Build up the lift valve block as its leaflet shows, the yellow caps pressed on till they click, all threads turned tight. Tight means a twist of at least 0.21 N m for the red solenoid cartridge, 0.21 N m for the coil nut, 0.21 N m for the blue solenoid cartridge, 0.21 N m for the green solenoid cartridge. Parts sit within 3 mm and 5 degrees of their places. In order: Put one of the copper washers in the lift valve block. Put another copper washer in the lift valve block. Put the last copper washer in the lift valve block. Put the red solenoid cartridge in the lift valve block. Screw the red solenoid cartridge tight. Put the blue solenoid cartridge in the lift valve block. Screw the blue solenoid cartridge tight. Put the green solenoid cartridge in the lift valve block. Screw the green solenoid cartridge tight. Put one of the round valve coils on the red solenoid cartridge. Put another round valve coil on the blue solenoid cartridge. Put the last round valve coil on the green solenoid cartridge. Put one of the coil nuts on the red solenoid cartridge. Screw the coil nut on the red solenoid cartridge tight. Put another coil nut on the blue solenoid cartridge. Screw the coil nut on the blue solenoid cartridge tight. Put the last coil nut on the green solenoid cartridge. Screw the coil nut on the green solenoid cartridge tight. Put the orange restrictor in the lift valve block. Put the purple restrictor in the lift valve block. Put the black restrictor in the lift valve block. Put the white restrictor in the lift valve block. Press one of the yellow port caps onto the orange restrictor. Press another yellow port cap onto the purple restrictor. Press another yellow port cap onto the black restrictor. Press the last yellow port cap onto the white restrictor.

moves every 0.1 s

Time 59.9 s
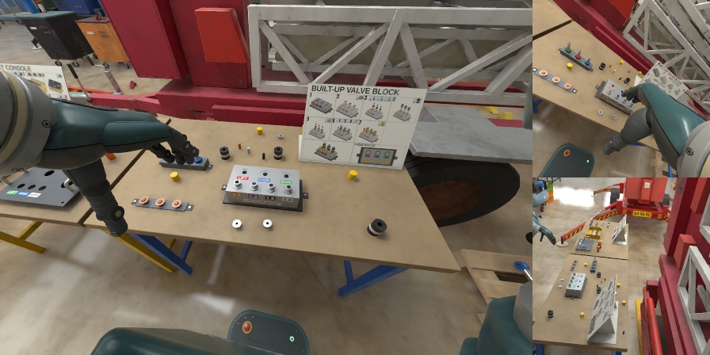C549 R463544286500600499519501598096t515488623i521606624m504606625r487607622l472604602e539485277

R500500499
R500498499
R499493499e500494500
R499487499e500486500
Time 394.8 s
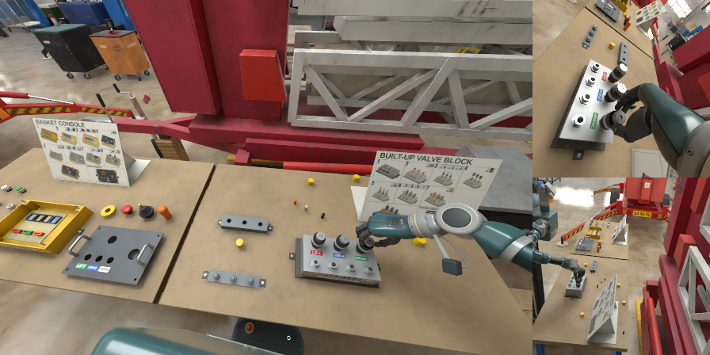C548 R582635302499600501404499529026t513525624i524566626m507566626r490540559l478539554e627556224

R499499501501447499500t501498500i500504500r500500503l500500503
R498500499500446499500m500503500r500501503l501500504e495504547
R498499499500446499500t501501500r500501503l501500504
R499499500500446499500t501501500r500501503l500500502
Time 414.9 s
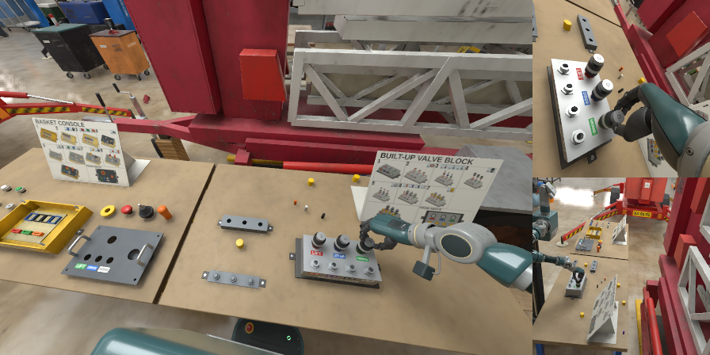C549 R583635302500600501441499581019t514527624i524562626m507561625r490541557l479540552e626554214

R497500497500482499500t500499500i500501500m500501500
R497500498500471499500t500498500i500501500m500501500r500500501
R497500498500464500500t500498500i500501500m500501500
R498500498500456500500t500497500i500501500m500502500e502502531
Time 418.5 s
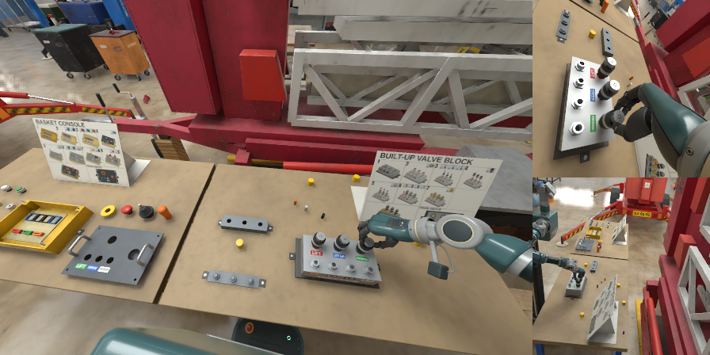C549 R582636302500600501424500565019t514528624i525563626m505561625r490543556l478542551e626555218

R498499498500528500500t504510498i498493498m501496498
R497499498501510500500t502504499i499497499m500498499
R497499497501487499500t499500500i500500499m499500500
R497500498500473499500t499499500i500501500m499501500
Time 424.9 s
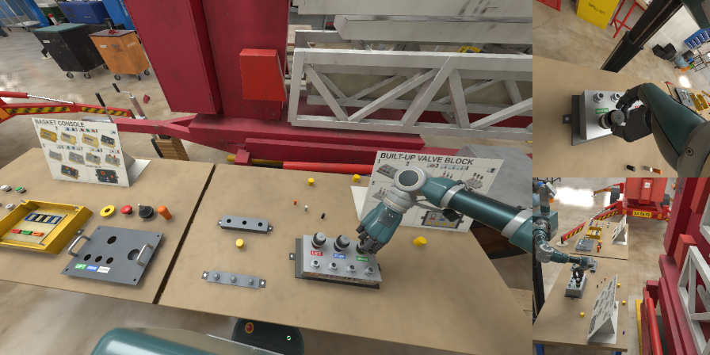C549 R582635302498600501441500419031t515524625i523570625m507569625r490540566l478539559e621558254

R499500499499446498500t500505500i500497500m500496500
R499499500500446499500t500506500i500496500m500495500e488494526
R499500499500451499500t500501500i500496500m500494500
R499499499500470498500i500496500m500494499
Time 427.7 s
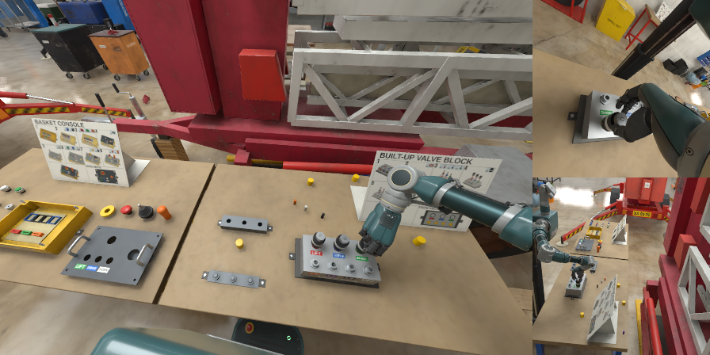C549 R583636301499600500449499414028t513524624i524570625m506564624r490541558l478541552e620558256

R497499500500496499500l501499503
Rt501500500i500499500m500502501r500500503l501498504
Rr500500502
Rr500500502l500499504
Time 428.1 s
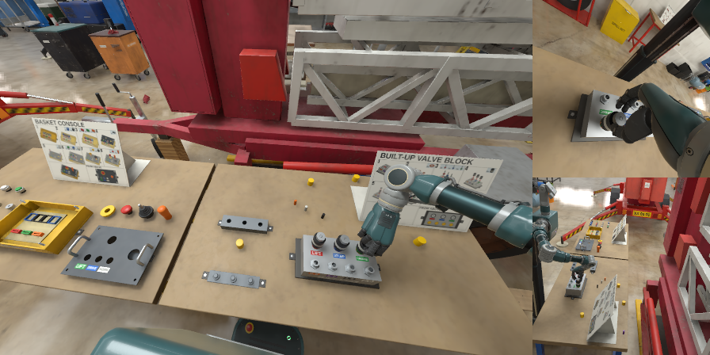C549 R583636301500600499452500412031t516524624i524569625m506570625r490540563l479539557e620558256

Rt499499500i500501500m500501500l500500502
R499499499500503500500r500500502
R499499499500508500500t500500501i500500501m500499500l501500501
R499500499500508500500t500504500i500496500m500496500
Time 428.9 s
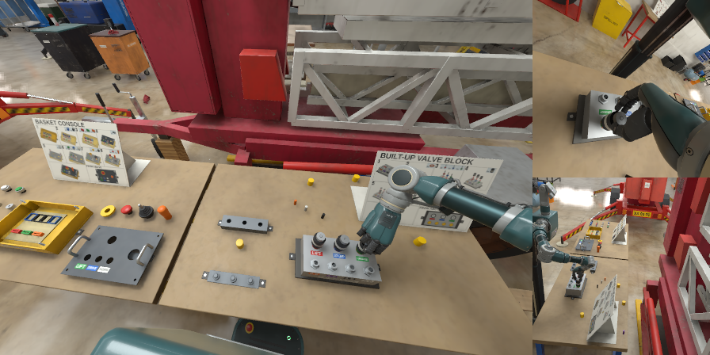C549 R583636301500600499444499417024t515526625i524564626m506565625r490540566l479539560e621558255

Ri500494500m500495500
R499499499i500494500m500495500
R499499499i500494500m500501500
Ri500494500
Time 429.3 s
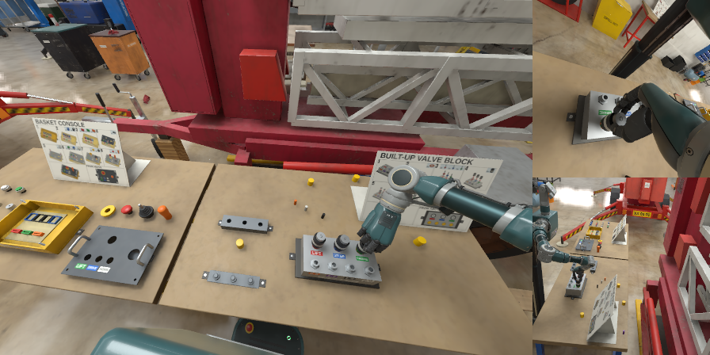C549 R583636301500600499445499417021t515524625i524557626m506562626r490540566l479539560e621558255

Rt501509498i499496498m500495498l500500499
Rt501518495i498493496m500490496r500500497l500500498
Rt501516496m500492497l501500497
Rt501517496i497491497m499491497r500500497
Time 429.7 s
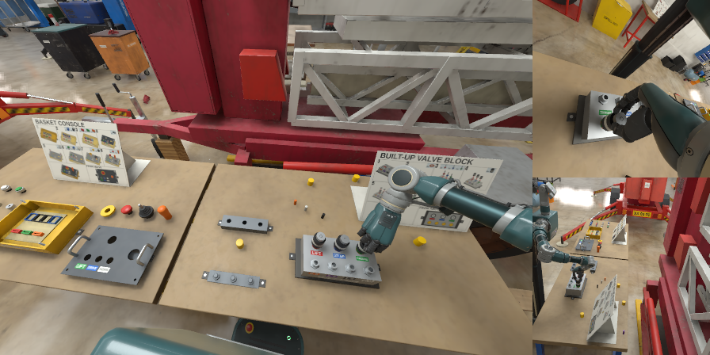C549 R583636301500600499444499417018t515527624i524557625m507562625r490540564l479539558e621558255

Rt502520494i497489496m499490496r500500497l501500497
R498499499500506500500m499489496
R498499500500513500500t502521494r500500497l500500498
R498499500501517500500t502523493i498489495m500488495r499500497l500500498
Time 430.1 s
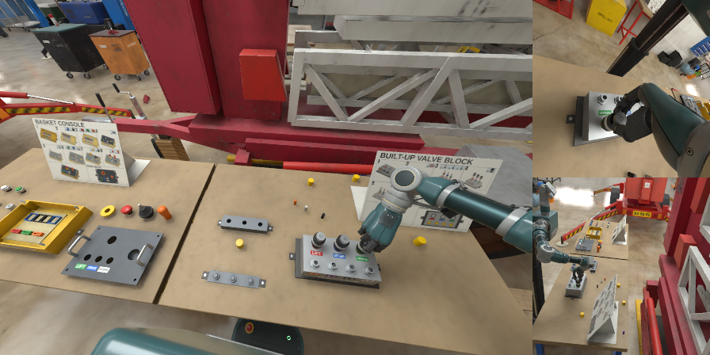C549 R583636300500600499437499422017t514527624i524556625m506562626r491540561l480539555e621558253

R498499500501519500500t504526492i497488495m500486494l500500498e505497486
R498499500501514500500t506528490i497487495m499484493r500501498l500501498
R498499500500506500500t508529489i497488495m498484492r500501498
Rm498483492l500501499
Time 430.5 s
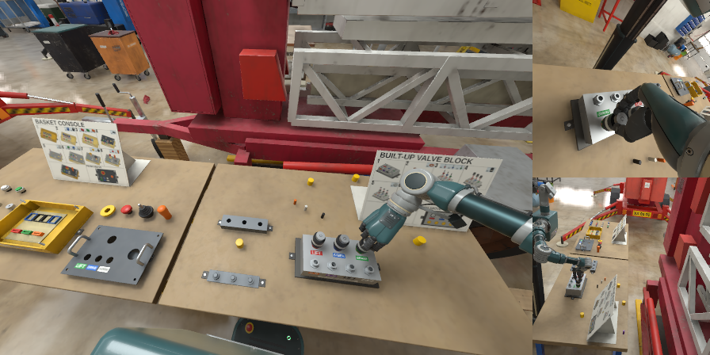C548 R583635301500600499424499435016t511527624i523554625m506562626r490541558l479540552e622557250

R498499501r500501499l500501499
hold
R498499500501506500500
R498499500501513500500t510529490r499501499l500501499
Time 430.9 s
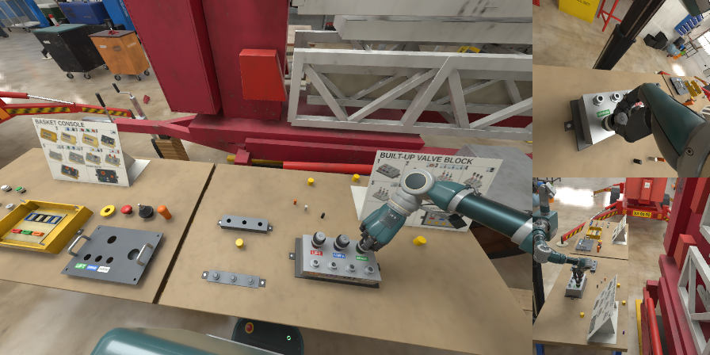C549 R583636300499600499422499437016t511527624i523554625m506563626r490542557l478541551e623557249

R499499500501513500500
hold
hold
Rt497521492i498490496m500482493r500501500
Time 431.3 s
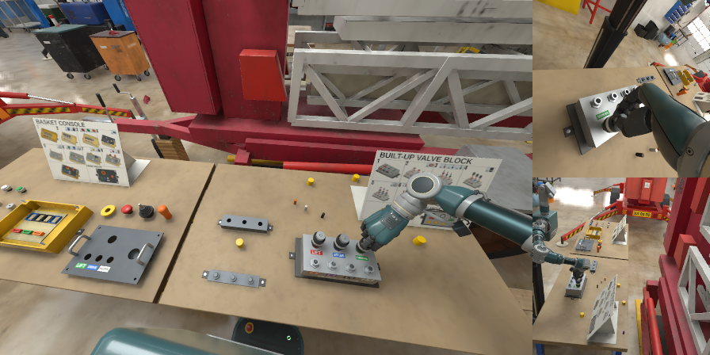C548 R583636300499600499416499446000t523545619i522551624m505560625r490542556l478542551e624558247

Rt496512495i498489496
R500499504t495507497i499492497m499488495r500500501l500500501
Rt493493502i501504500m499499498r500499502l501499503
R500499505t491480504i501515500m499509499r500498506l501498507
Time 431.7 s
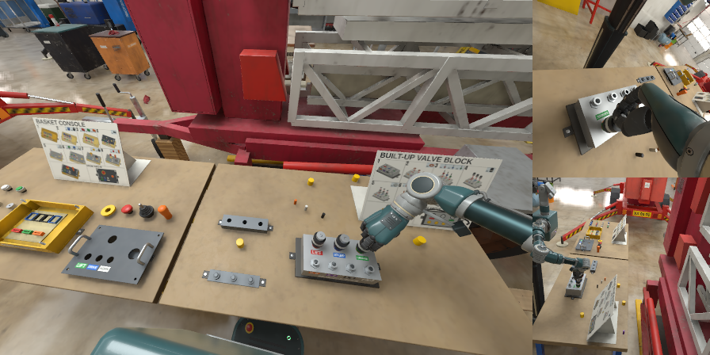C548 R583636300499600499416499446000t524545620i523554625m506560626r490542557l478541552e624558247

Rt491478505m500511500l500498504
R498499504501499500500t489476504i501513500m500510500
R498500502500496500500t489481502m500505500r500500502l500500502
R499500499500494500500t498495500m500501500r500500502
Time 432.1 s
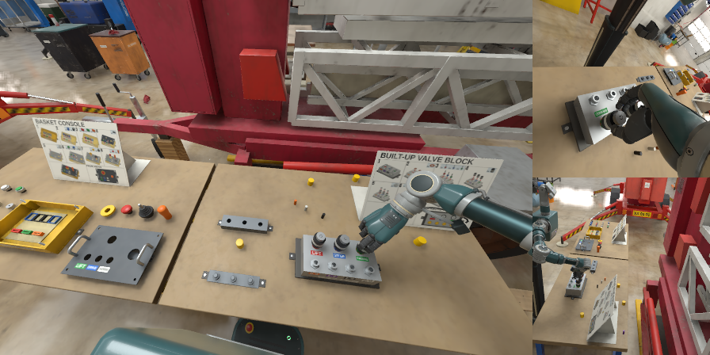C549 R583635301499600500417499445037t513519624i524570625m506572625r490541562l478539557e623558247

R499499498500494500500t501502500r500500502
R499499498500494499500t502505500r500500502l501500502
R499499499500494499500r500500502
R499500499500494500500
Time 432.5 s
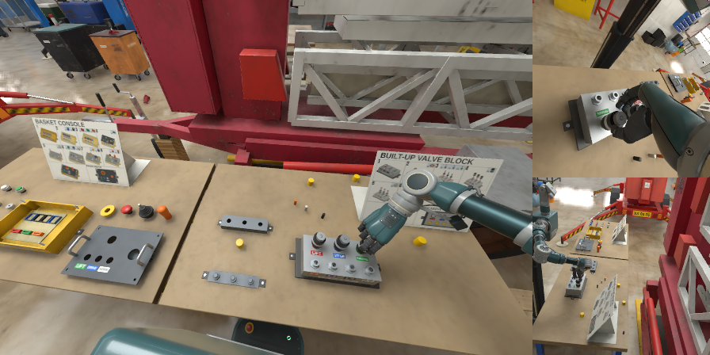C549 R583635301499600500422499437035t514522624i524571625m506572625r490541565l479539559e623558249

R499500499500494500500
hold
hold
R498499499500514500500t501502500i500501501
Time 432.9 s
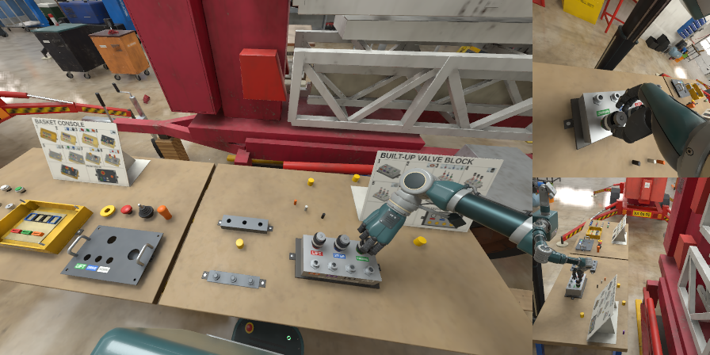C549 R583636301499600500426499433034t514522624i524571625m506572625r490541566l479539560e623558250

R498499499500526500500t501503500i500499501m500497500e506497479
R500499498500520500500t500505500i500496500m500495500
R499499499500508500500t500505500i500494500m500495500
Rt500505500i500494500m500495500
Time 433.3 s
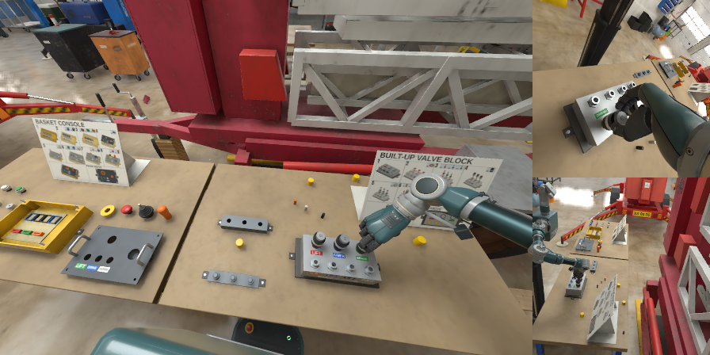C548 R583635301500600500411499454026t515527624i524568625m506567625r490541566l479539560e624557245

Rt500505500i500494500m500495500
Rt500499500i500494500m500499500
Ri500494500
Ri500494499
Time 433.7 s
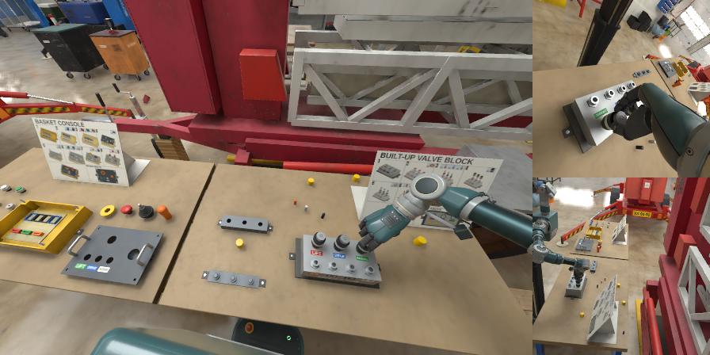C549 R583635301500600500411499455022t516527625i524561626m506566626r490541566l479539560e624557244

Rt500503499i499498499m500498499
Rt500512497i498495498m500494498r500500499l500500499
Rt501519495i498492497m500491497r500500497l500500497
Rt501521493i498489496m500489496l501500497
Rr500500497
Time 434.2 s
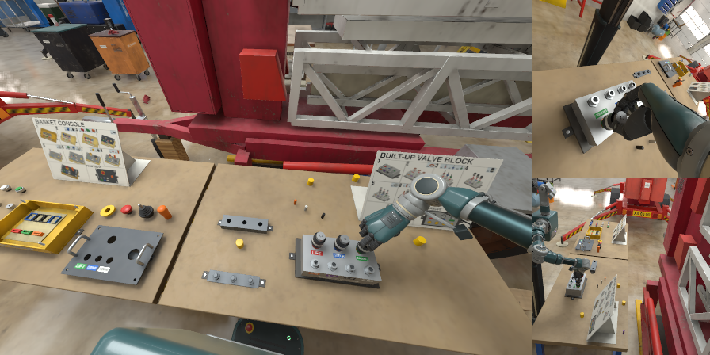C549 R583636301499600500411499455016t516530624i524557625m506565625r490541563l479539557e624557244

Rm500488496r500500497l501501498
R498499500501501500500t501521493m500487495l500500498
R498499500501508500500t501523492i498489496m499486494r500500497l500500498
R498499500500515500500t501526490i497488495m499485493l500500498
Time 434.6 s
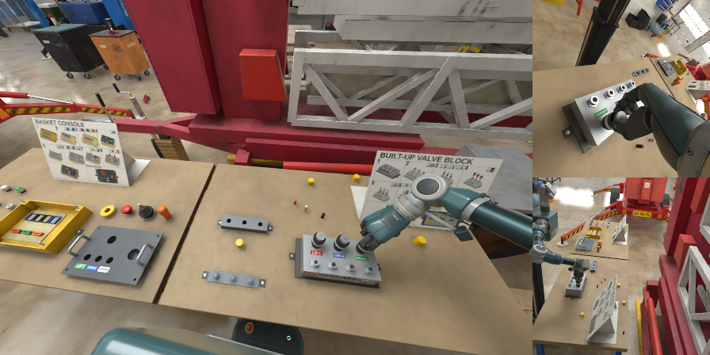C549 R583636301499600500409500459015t516531624i524556625m506565625r490541560l479540555e624557243

R498498500500518500500t502528489m499484493r500501497l500501498
R498498501501518500500m500483493l500501498
R498498501501512500500r500501498l500501498
hold
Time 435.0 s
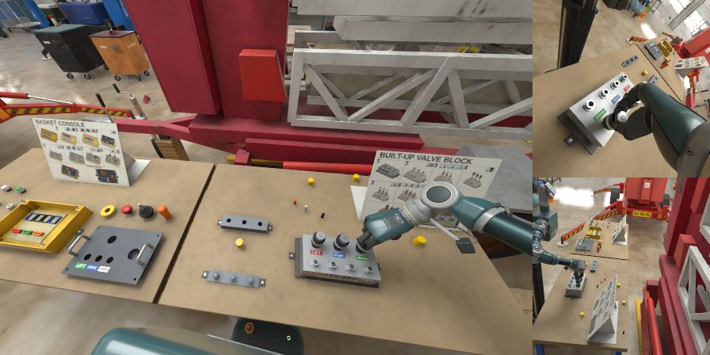C548 R583636301500600500402500480014t514531624i523555624m507566626r490541557l478541552e625557238

hold
R499499501500508500500m498482492r500501499l500501499
R499499501500515500500
R499498501501512500500
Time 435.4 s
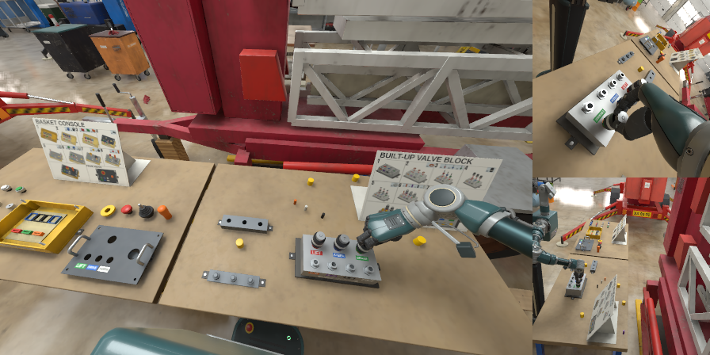C548 R583636300500600500400500491013t513531624i523553624m507566626r490542556l478542551e626557235

Rt506528489i499493497r499501500
hold
Rt508528489i499495498m499480491
R499499502500502500500
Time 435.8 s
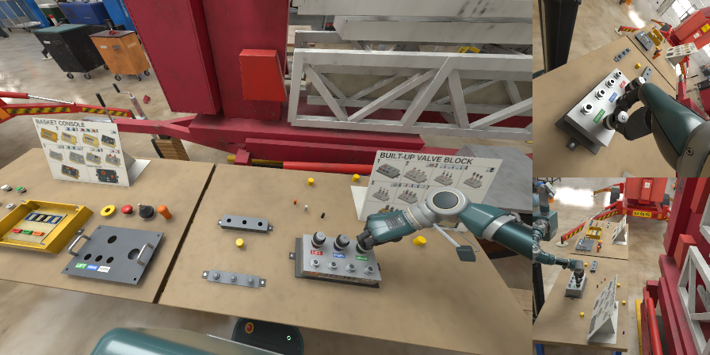C548 R583636300499600500400499494013t513532624i523552623m507566626r490543556l478542551e626557234

R499499502500508500500
R499499502501514500500
R499499502501512500500
R500498503t498520491i499494498m498477489
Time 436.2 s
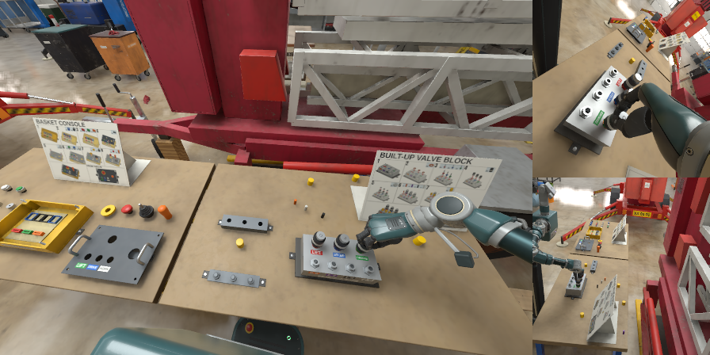C548 R583636300499600500400499507003t521540622i523551623m507565626r489543556l478542551e626557231

Rt497520491i498491497m498482493
R503499504
Rt496512494m497486494
Rt495504498i499495497m499491495r500499502l500499501
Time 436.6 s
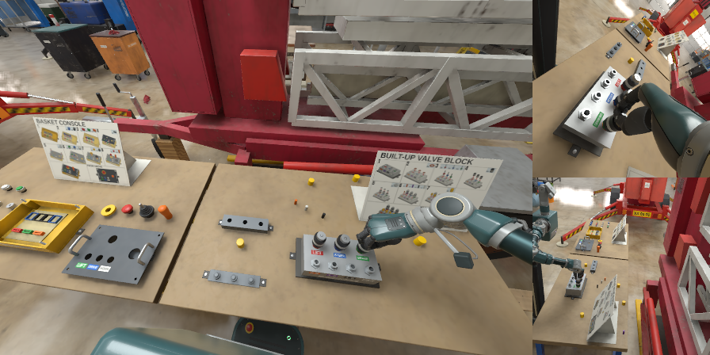C548 R582636300499600500400499508000t522548619i523554625m506562625r489543556l478542551e627557231

R503499505t494487504i500507500m500501499r501496504l501498505
Rt493476505i500513500m500508500r500498508l501499505
R503499505501499499500t492473505i501514500m500509500r500499507l501498507
R503500504501491499500t489471504i500510500
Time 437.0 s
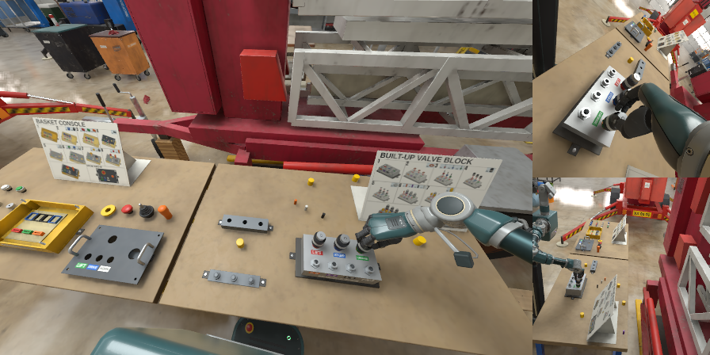C548 R583635301499600501400499508022t520531623i524567625m507569625r490540564l479540557e627557231

R500500502500483499500t493484501r500500502e499498516
R498500499500479499500t499498500r500500501
R498499499500478500500t501504500m500499500
R498499498499478500500t502505500
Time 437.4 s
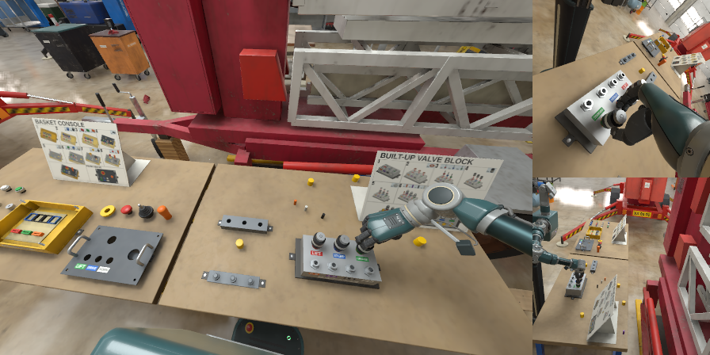C549 R583636301499600501402499479037t514519624i523571625m507572625r490540566l479539559e625557237

R498499499499478499500
R499500499500479499500
R499500499500480500500
R499499499500487500500
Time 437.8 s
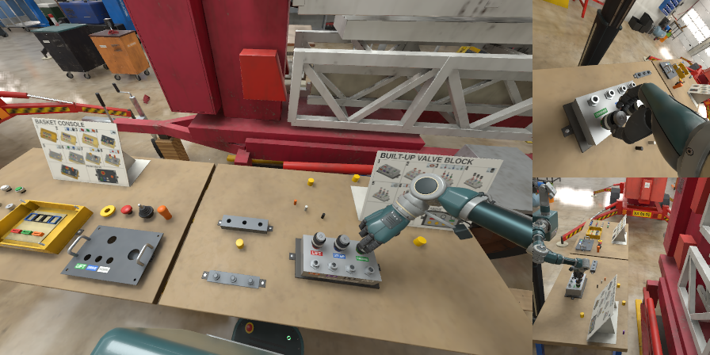C549 R583636301499600500414499450034t515522624i523571625m507571625r490540566l479539559e624558245

hold
hold
R499499498500493499500t500501500
R499499499500487499500t500504499i500499500m500498499
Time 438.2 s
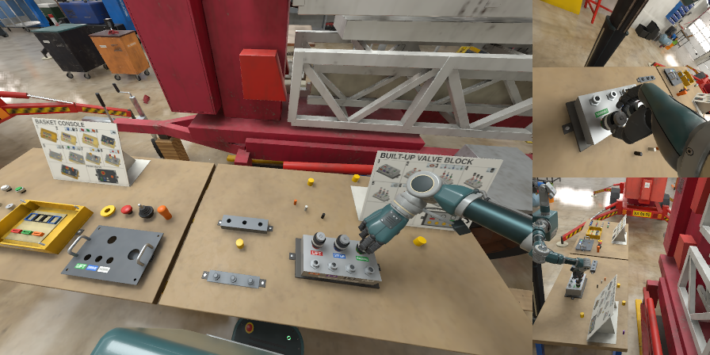C549 R583635301499600500418500443034t515522624i523571625m507571625r490540566l479539559e623558247

R498500500500490500500t500501500m500498500
Rt500503500i500497500m500496500
Rt500502501i500497501m500496501
Rt500503500i500497500m500496500
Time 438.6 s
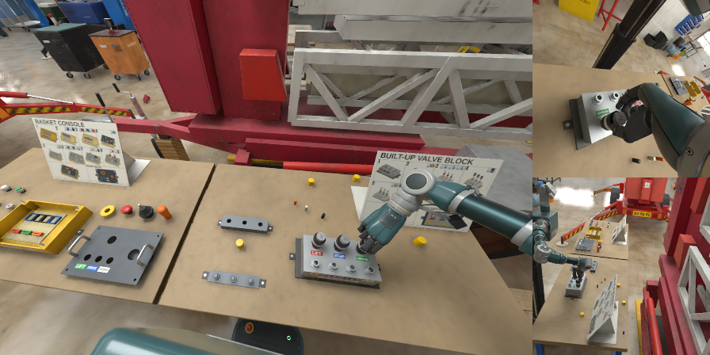C549 R583636301499600500424499436028t515525624i523569625m507567625r490540566l479539559e623558249

R499499499t500503500i500496500m500495500
Rt500504500i500495500m500495500
Rt500499500m499500500
Ri500495500
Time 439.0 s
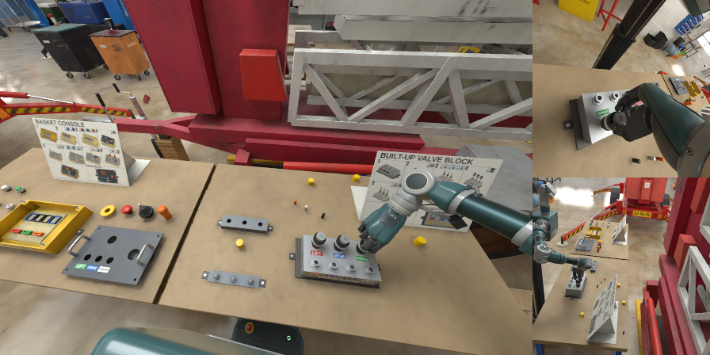C549 R583635301499600500423499436023t515526625i523564625m507565626r490540566l479539559e623558249

Ri500495500
Ri500495500
Rt500501500i500498500
Rt501513498i499494498m500494498r500500499l500501499
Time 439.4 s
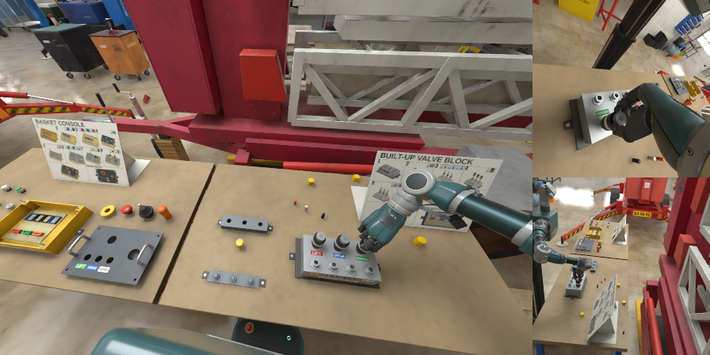C549 R583635301499600500423499436022t515526624i524560626m506565625r490540566l479539559e623558249

Rt501521494i498491496m500490496r500500497l501500497
Rt501517495m500492497l501500497
Rt501518494i499492497m500490496r500500497l501501497
R498499500500501500500r500500497l501501497
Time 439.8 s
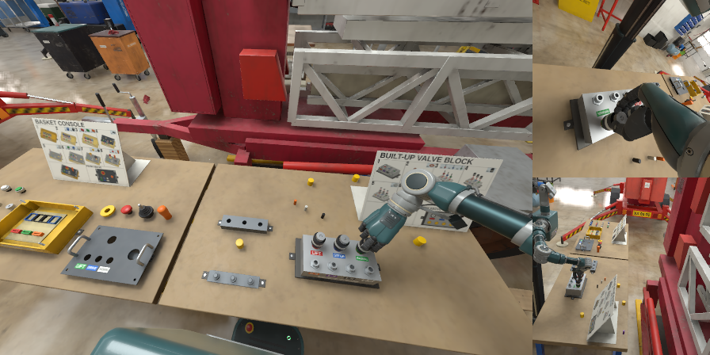C549 R583636301499600500423499436016t516530624i524557625m506564625r490540562l479540556e623558249

R498499500500508500500t500518494i499491497m500488496e501497497
R498499499500515500500t500520494i498491497m500488495r500500497l500500498
R498499499500518500500t501522492i497490496m500486494l500500498
R498499500500517500500t501518494i498493498m499488495r500501497l500500498
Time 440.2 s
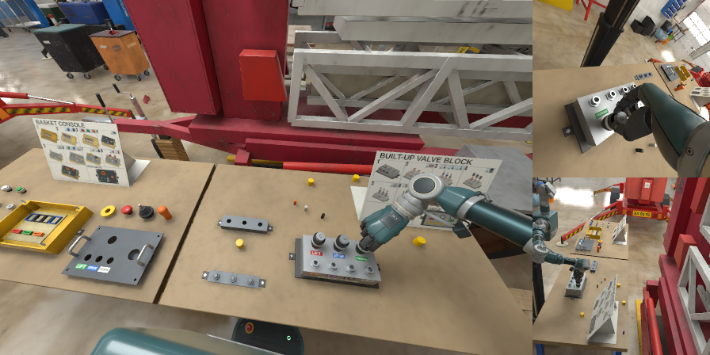C548 R583636301499600499412499453015t515530624i523555624m507564625r490540559l479540553e624558245

R498499501501511500500t503521492i498493497m499486494l500501498
R498499501t503524491i498491496m499485493
Rt504526490i498490496m499483493r500501499l500501499
Rt503526490l500501499
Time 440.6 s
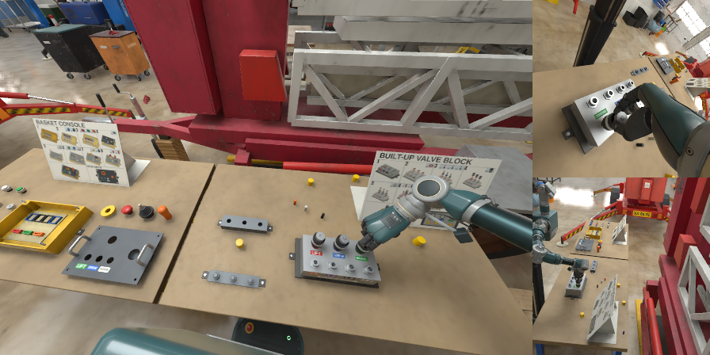C548 R583636301499600500409499459014t515531623i524555624m506564625r490541557l478541551e624558243

R498499501500502500500r500501499
R499499500500508500500r499501499
R499499500500514500500
R499499500501511500500
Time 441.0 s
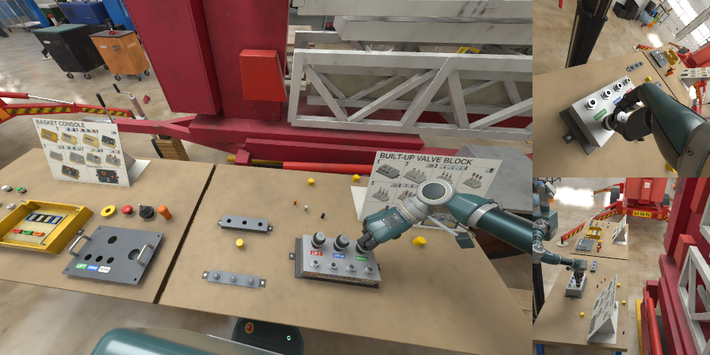C548 R583636300499600500404499471013t515531623i524553624m505565626r490542556l478542551e625558241

hold
Ri498494497m500482491r500501500
R499499501500500499500
hold
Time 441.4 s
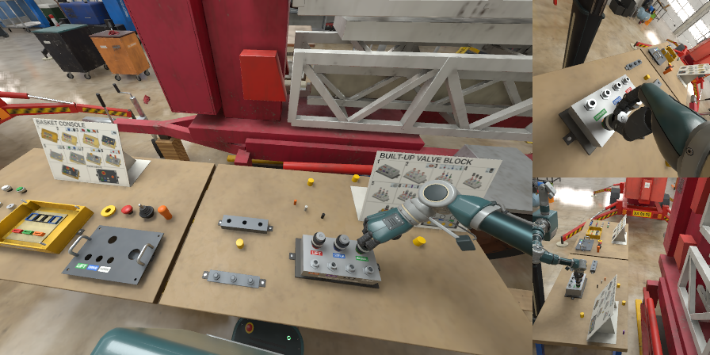C548 R583636300499600500404499472013t515531623i523553624m505565625r490543556l478542551e625558239

hold
R499499501501508500500
R499499501501515500500
R499499501501511500500
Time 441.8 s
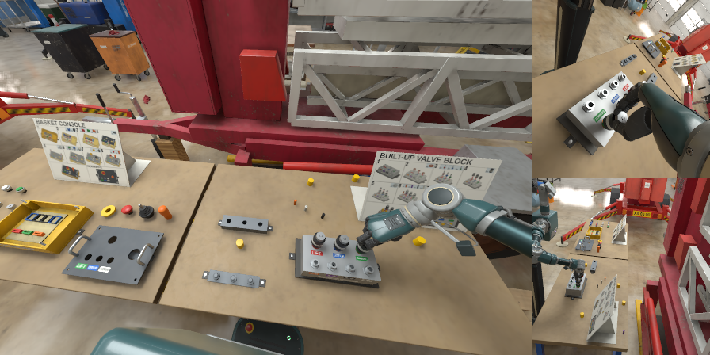C548 R583636300499600500401499484013t514532623i523553624m505565625r490543556l478542551e626558237

hold
hold
R499499502500509500500
R499499502500515500500
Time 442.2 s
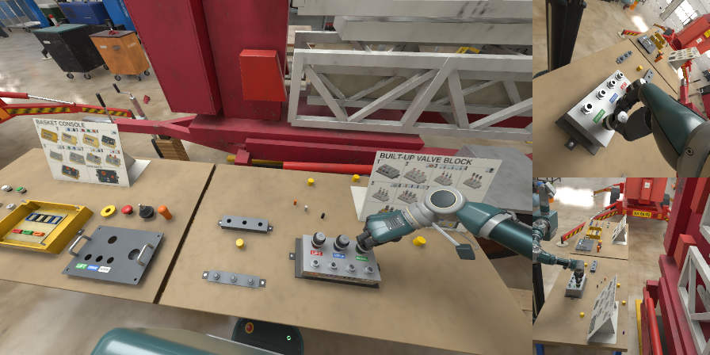C548 R583636300499600500400499493013t514532623i523553623m505566625r490543556l478542551e626557235

R499498501501511499500
R499498502501505499500i499495498m500480490
hold
R500499502
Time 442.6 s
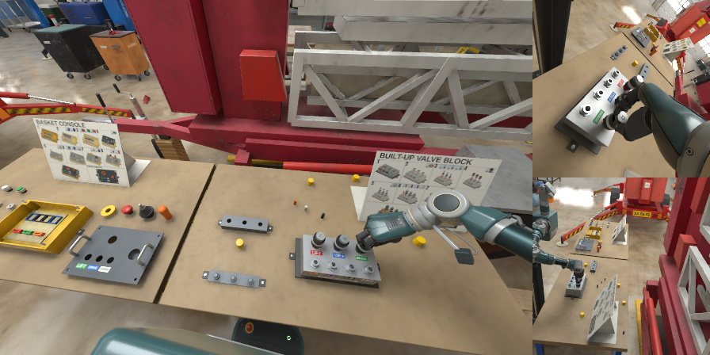C548 R583636300499600500400499500013t514532623i523553623m506566625r490543556l478542551e626557232

R500499502500502500500
R500499502500508500500
R499499502501514500500t506525490
R499498502501511499500
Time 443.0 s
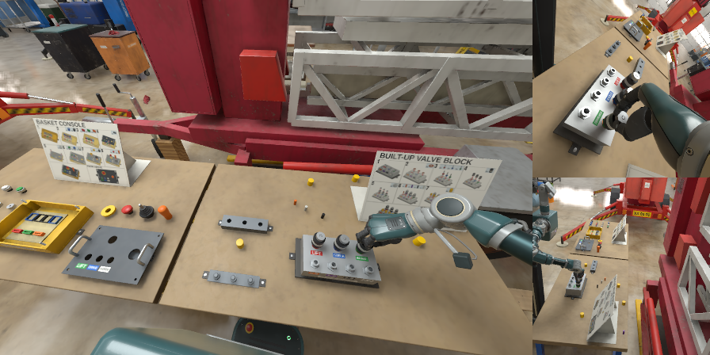C548 R583636300499600500401499512013t514532623i523553623m506566625r490543556l478542551e626557230

hold
R501499503t501521492i499496499m499477489
Rt497516494i499496499m499476489
Rt497512495i499497499m498482492
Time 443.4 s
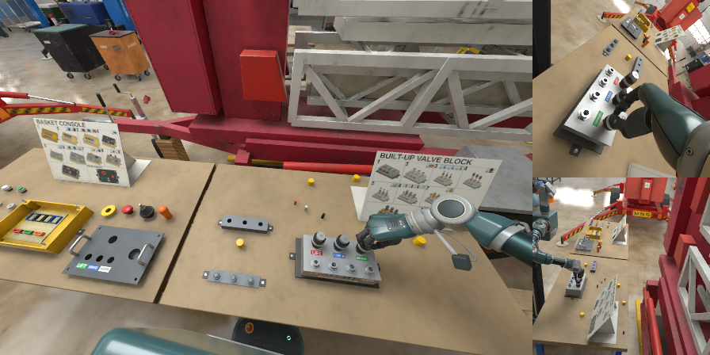C548 R583636300499600500401499513005t521538622i523551623m510565625r490543556l478542551e627557229

R501499503t498504498i500499499m497493497
R501499504t500500499i500501500m498501500
Rt500499500i500502500m500501500
R501499504501499500500t499499500i500502500m500501500
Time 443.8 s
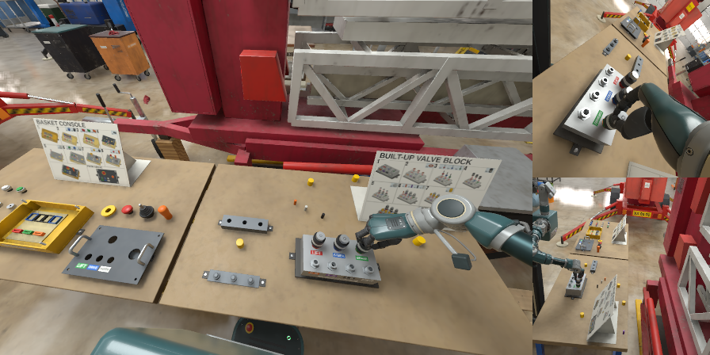C548 R583636300499600500401499513009t522537621i523553623m507568626r490543556l478542551e626557229

R500499503501491500500t499498500i500502499m499501499
R499500503501482499500t498493501i500508500m499504499r500499501l500499501
R499500503500477499500t496487502i501517501m500507499r500500503e498500524
R499499503500476499500t494484502i500519502m500506500r500499504l500499504
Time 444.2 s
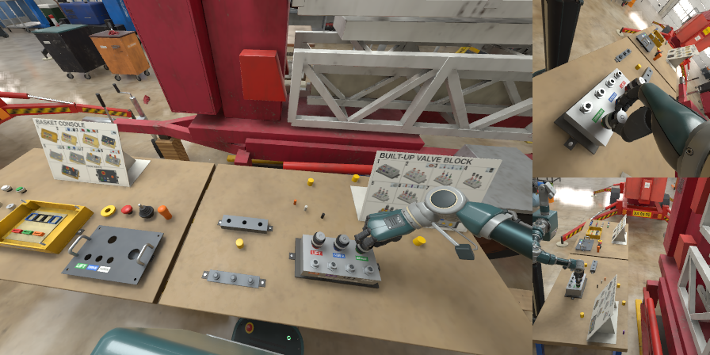C548 R583636301499600501401499487028t519528623i524566624m506574625r490542558l478541552e626557235

R499499501500475499500t494489501i499515501m500501500r500498507l501499503
R499500498500476500500t497497501i499503501m500497500l501499506
R499499497499476500500i500497501r500499505
R499499498499478499500m500498500r500500502l500499504
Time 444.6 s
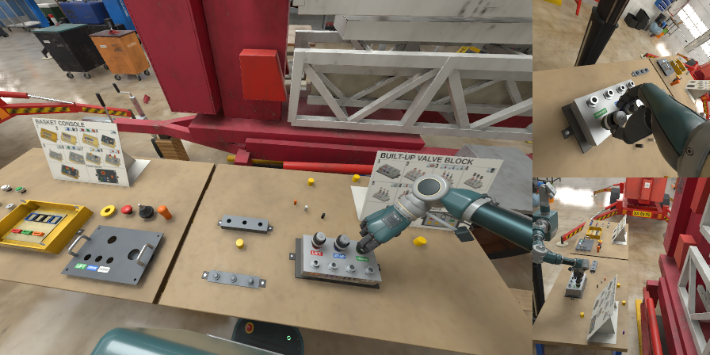C549 R583635301499600500412499453036t515521624i524573626m506572625r490540565l479539558e624558243

R498499500500486499500t500501500r500500501l500500502
Rr500500501
hold
R499500498
